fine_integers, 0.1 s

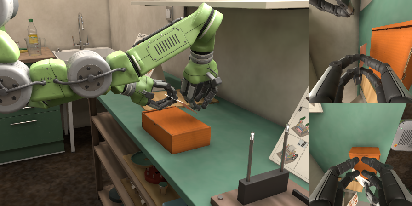R 605 -166 176, 15 31 -94, -99 0 -16, 4, tips 18 -10 147, 18 10 147, -18 10 147, -18 -10 146. L 579 -36 155, 93 3 -38, -38 -1 -93, 0, tips 18 4 146, 18 -7 146, -18 -7 146, -18 4 145. Base. Camera 144 -901 470, 38 87 -32, 92 -40 -1
60452,-16643,17631,-20061,19543,1529,415,1830,-996,14693,1842,1019,14660,-1842,984,14657,-1842,-1004,14618,57949,-3568,15496,-15065,14570,-9810,0,1843,396,14573,1842,-705,14605,-1842,-673,14570,-1842,441,14538,0,0,0

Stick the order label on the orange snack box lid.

61923,-15226,17035,-20476,20000,1503,446,1831,-1064,14621,1842,1048,14609,-1842,932,14637,-1842,-992,14621,57898,-3498,14552,-14983,14489,-9881,45,1842,-761,13955,1842,1191,13614,-1842,1144,13612,-1842,-1021,13804,8,4,1
